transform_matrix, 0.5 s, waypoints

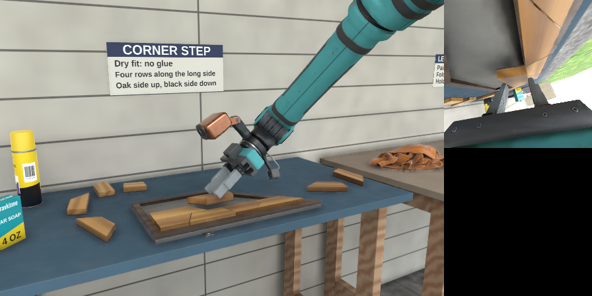R 487 349 59, -33 72 -61, -94 -33 12, 42. Camera -312 429 325, 97 -12 -20, -12 -99 -1
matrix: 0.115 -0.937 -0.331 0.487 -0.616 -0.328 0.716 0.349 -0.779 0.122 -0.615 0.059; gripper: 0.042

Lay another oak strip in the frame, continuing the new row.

matrix: 0.138 -0.935 -0.326 0.489 -0.614 -0.339 0.712 0.350 -0.777 0.102 -0.621 0.051; gripper: 0.030
